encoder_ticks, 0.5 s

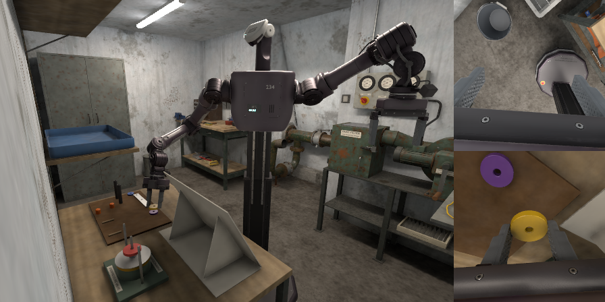R joints -42 32 34 106 -54 -34 53, 297 -472 901, 34 -4 -94, 10 99 0, 44. L joints 142 48 -141 89 -84 32 117, 499 375 1266, 0 0 -100, 0 -100 0, 110. Torso joints 901. Base. Camera 1223 -33 1410, -96 -11 -25, -12 99 0
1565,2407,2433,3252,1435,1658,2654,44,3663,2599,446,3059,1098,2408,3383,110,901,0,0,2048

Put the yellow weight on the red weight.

1604,2319,2560,3484,1391,1412,3029,34,3661,2597,446,3056,1098,2409,3382,110,901,0,0,2048
